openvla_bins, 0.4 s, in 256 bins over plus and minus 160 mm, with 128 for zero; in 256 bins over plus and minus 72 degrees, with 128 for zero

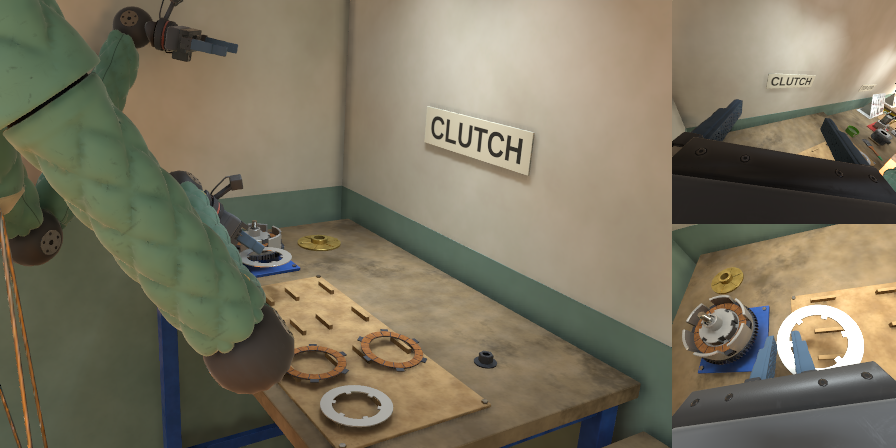R -171 45 1446, 60 49 64, 59 27 -76, 22. L -238 -381 1517, 97 22 1, -6 29 -96, 110. Camera 1416, 4 -95 -31

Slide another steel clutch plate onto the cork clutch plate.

115 89 187 127 136 131 0 128 128 128 128 128 128 255
